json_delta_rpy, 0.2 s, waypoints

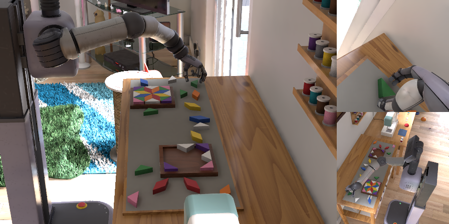R 566 172 36, 0 0 -100, 99 -16 0, 42, tips 13 12 105, 20 66 105, 5 67 106, -8 34 55. Base. Camera 377 -1762 839, 4 90 -44, 100 -5 -1

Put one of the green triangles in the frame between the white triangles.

{"arm": {"position": {"x": 0.5, "y": -0.2, "z": -8.0}, "thumb": {"thumb_x": 0.1, "thumb_y": -0.5, "thumb_z": 0.0}, "index": {"index_x": 0.0, "index_y": -0.1, "index_z": 0.0}, "middle": {"middle_x": 0.0, "middle_y": 0.5, "middle_z": -0.1}, "ring": {"ring_x": 0.0, "ring_y": 0.0, "ring_z": -0.8}}, "base": {"forward": -0.2, "left": 0.0, "turn_left": 0.0}}
